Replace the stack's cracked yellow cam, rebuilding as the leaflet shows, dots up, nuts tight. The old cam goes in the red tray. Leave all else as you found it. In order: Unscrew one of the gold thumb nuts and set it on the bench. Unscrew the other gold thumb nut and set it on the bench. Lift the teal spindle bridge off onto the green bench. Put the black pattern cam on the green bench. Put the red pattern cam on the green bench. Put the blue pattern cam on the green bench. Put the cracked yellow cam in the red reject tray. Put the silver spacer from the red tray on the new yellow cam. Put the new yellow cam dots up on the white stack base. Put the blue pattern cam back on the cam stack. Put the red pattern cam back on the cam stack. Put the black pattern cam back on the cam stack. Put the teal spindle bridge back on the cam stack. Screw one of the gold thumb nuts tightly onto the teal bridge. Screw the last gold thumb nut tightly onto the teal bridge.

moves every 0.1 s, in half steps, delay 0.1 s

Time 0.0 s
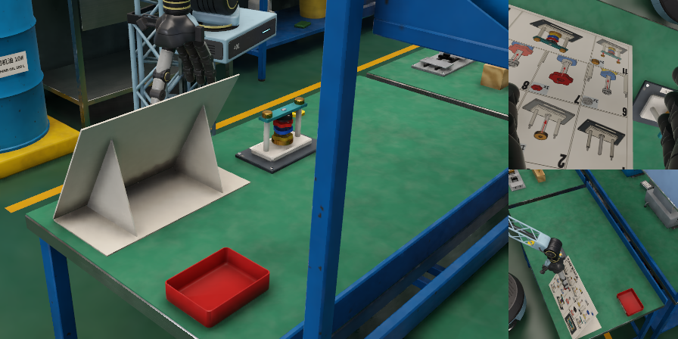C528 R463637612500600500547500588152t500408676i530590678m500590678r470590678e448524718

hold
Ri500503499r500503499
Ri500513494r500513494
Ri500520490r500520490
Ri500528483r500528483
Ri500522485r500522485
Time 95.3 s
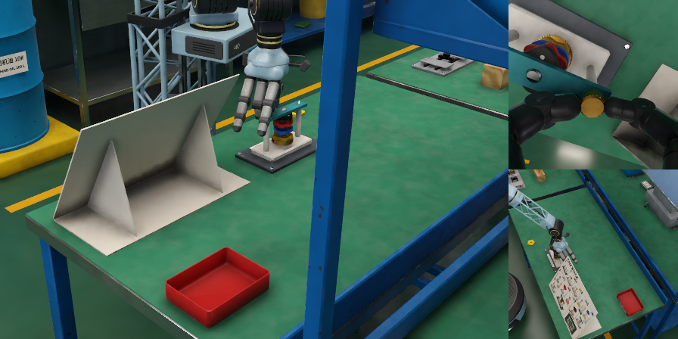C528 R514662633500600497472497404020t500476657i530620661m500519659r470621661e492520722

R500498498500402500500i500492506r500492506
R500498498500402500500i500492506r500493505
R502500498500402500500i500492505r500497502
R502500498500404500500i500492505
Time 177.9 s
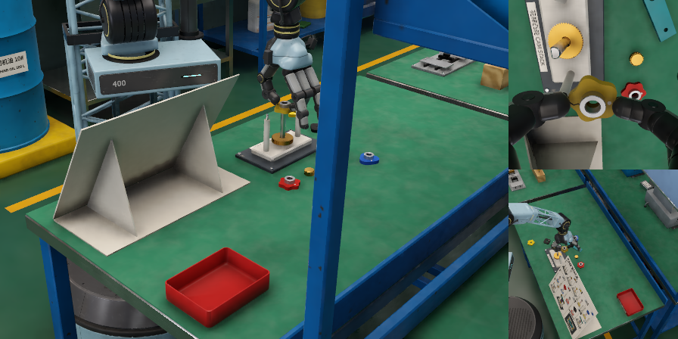C528 R524654626502600500565499424041t500465659i530594676m500529660r470594676e444510666

R481506389500534500500
R477506391498538500500
R475504393498540500500
R473504393498542502500
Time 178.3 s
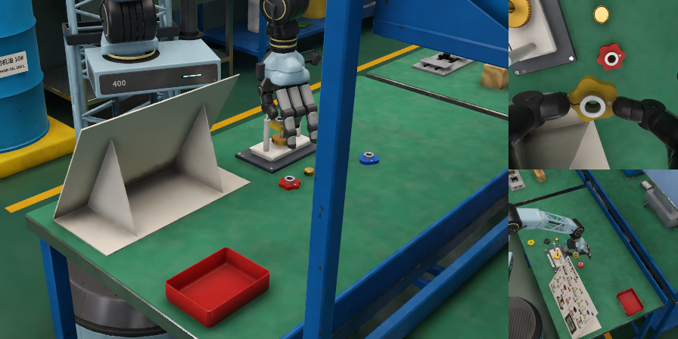C528 R521655604501600500546500411041t500465659i530594676m500529660r470594676e445515656

R471500393498544502500e500524456
R470498395500544500500e498526456
R465496393500544500500e498526458
R465494393500542500500
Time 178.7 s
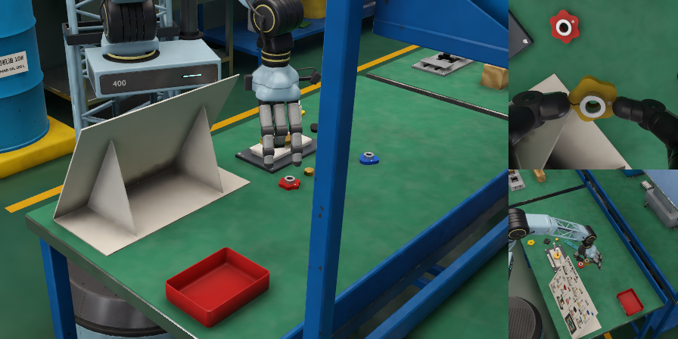C528 R515655582500600500517500401041t500465659i530594676m500529660r470594676e446520647

R468496395498542500500
R466496395498542500500
R466496395498540500500
R466498395500538500500
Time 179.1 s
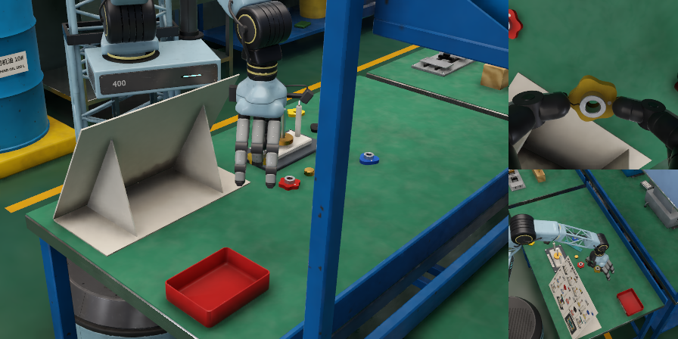C528 R508654560500600501486501401041t500465659i530594676m500529660r470594676e446526638

R465500393500536500500
R465502393500536500500
R468506395498534500500
R466512395498532500500
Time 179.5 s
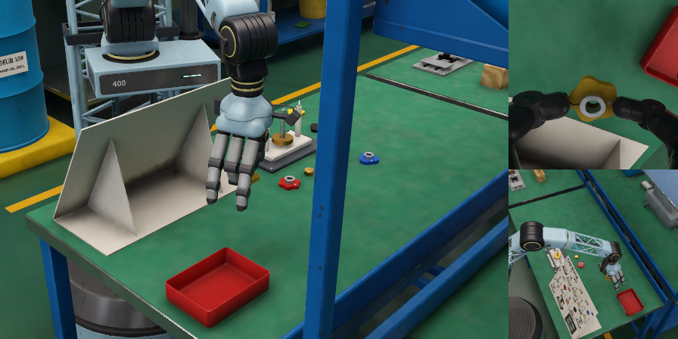C528 R501654538500600502460502408041t500465659i530594676m500529660r470594676e447536627

R468516397498530500500
R468522397500528500500
R470530399500524500500
R470538401500520498500
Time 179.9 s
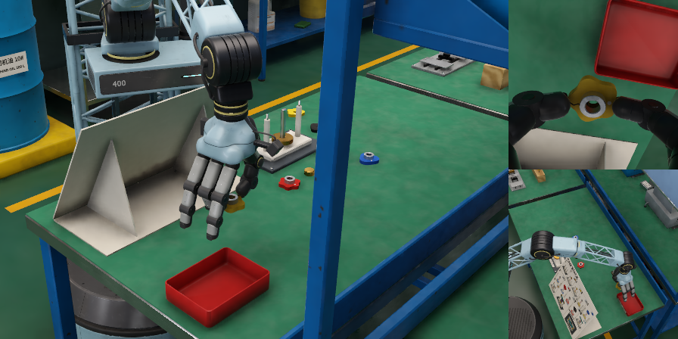C528 R494657517501600502441502419041t500465659i530594676m500529660r470594676e449550615

R472550409498516498500
R477554423498512500500
R488538454
R497516482
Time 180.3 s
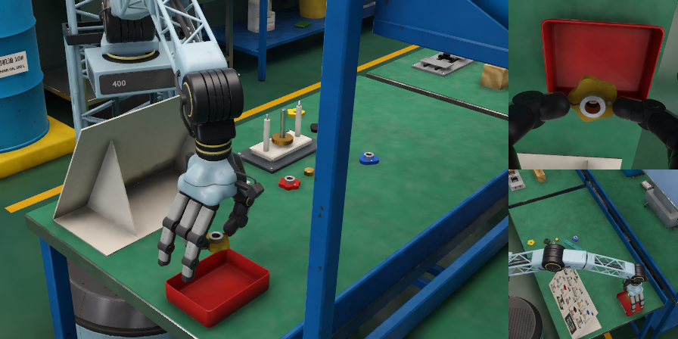C528 R489666498501600503431503427041t500465659i530594676m500529660r470594676e450570602

hold
hold
Ri500508496r500506498
Ri500513493r500513493
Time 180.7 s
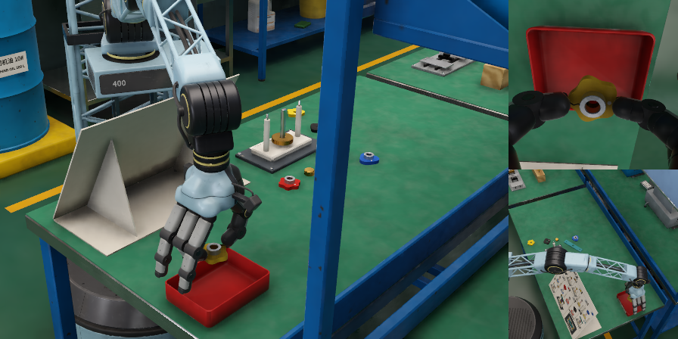C528 R488668496501600502431502428041t500465659i530594676m500529660r470594676e450573601

Ri500513493r500513493
Ri500513492r500513492
Ri500513491r500513492
Ri500512491r500512491
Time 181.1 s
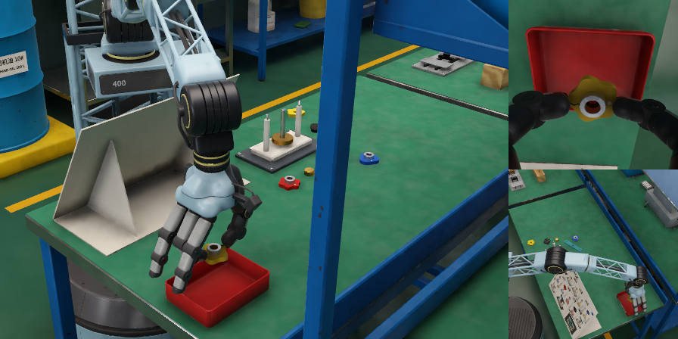C528 R488668496501600502431502428041t500465659i530608669m500529660r470608669e450573601

Ri500511492r500511492
Rr500509493
hold
hold
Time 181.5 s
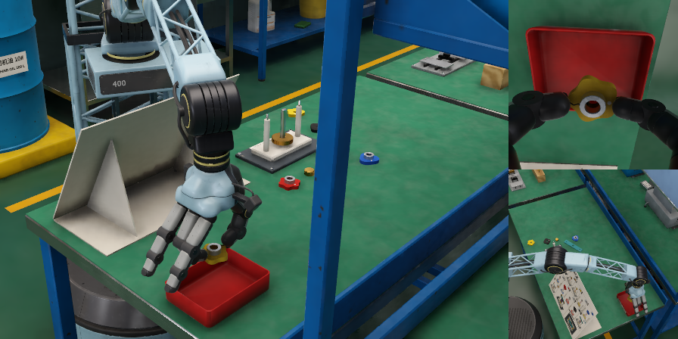C528 R488668496501600502431502428041t500465659i530623658m500529660r470623658e450573601

R506530504500500498500
R510560506e496516494
R510574506500500498500
R504564502
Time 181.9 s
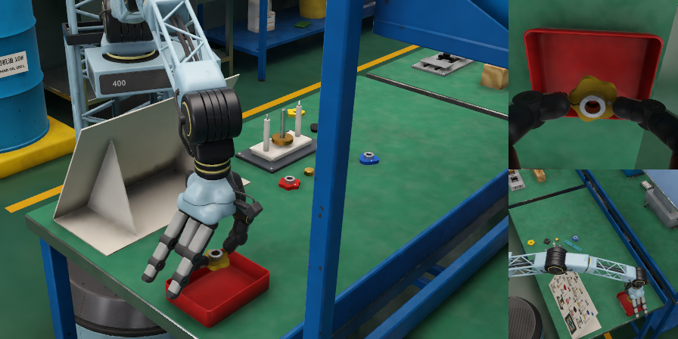C528 R489674497502600502431503428041t500465659i530624658m500529660r470625656e450575600

R500556502
R500550500
R500534500
R498518500
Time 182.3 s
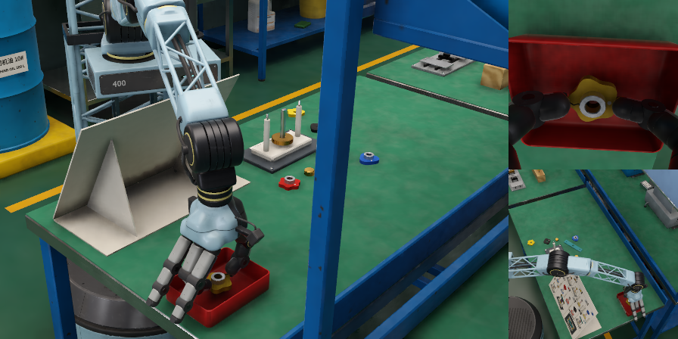C528 R490686497502600502431503427041t500465659i530624658m500529660r470625656e450580598

R500504500
hold
hold
hold
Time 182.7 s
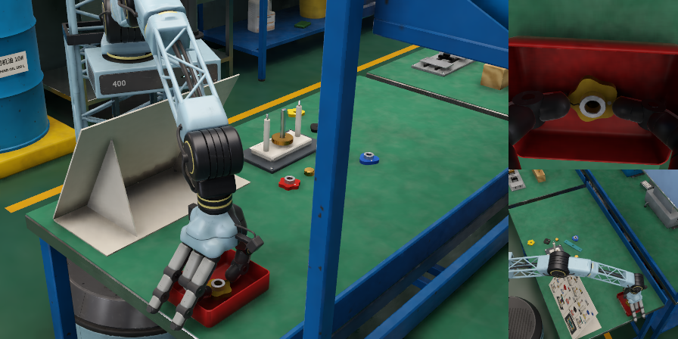C528 R490689497503600502431503428041t500465659i530624658m500529660r470625656e450581598

Rt500512495i500502498m500481491r500501499
Rt500504499i500501499m500493498
Rt500500501i500499500m500500501r500499500
Rt500499501i500499501m500501500r500499500
R498498500
R498496500t500499501m500502500
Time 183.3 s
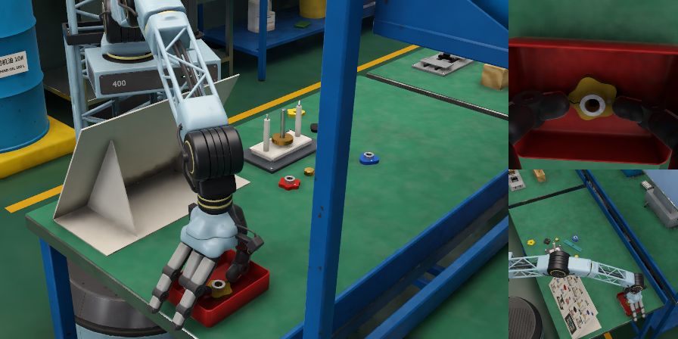C528 R490689497503600502431503428041t500465660i530624658m500529661r470624657e450580598

R498494502496500504500t500499500m500504500r500501500
R500492502494498508500t500499499i500500499
R502490502494498508500t500500498i500501499
R502492500
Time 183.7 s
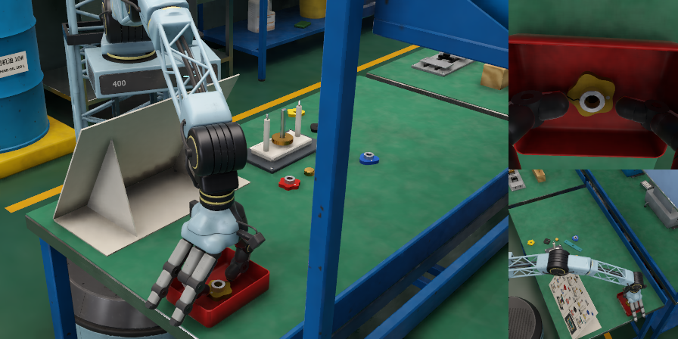C528 R490687497499600499432499427046t500464660i530623658m500533661r470626656e451578599

Rt500501498r500499501
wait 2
Rm500498500
Rt500503500m500494499
R498500500t500507500m500491499
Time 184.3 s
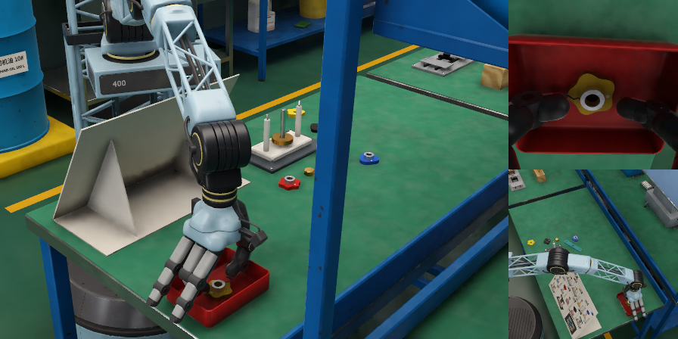C528 R490686497498600498432497427044t500465658i530625657m500532660r470625657e453578600

Rt500510500m500489499
Rt500511500m500489500
Rt500510500m500496500
Rt500508500m500496500
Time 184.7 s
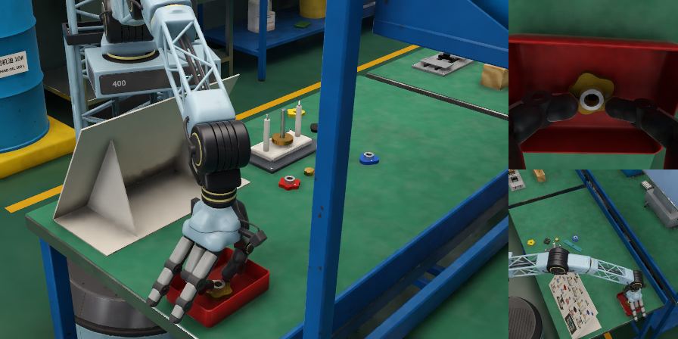C528 R490687497498600498432497427022t500475658i530625657m500520660r470625657e452578600

Rt500497499i500499501m500498499
Rt500498498i500495504m500492497r500497503
Rt500502496i500493506m500488494r500493506
Rt500507497i500493506m500486494r500491508
